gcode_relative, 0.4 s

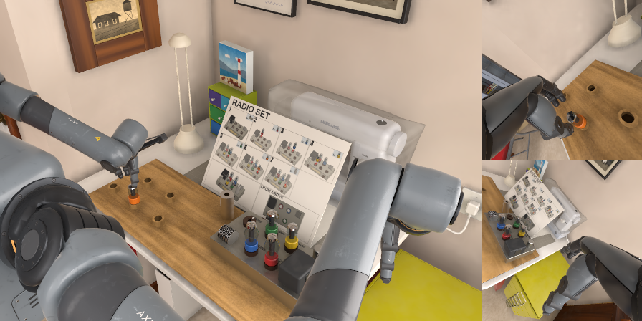R 438 -499 330, 0 0 -100, 96 29 0, 96, tips 17 -13 122, 29 106 123, 6 107 125, -18 107 121. L 525 248 118, 1 0 -100, -30 -95 0, 47, tips 17 -15 124, 26 -78 125, 6 -79 125, -13 -40 66. Camera -138 -598 874, 68 47 -56, 56 -83 -1

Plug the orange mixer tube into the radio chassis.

T1 G91 G1 X0.1 Y0.1 Z0.0
T2 G91 G1 X0.7 Y-1.2 Z-3.9 A0.0 B0.0 C0.0 S44.7
T2 M100 (thumb) 0.0 -2.8 0.1
T2 M100 (index) -0.4 3.0 0.0
T2 M100 (middle) 0.0 2.5 0.0
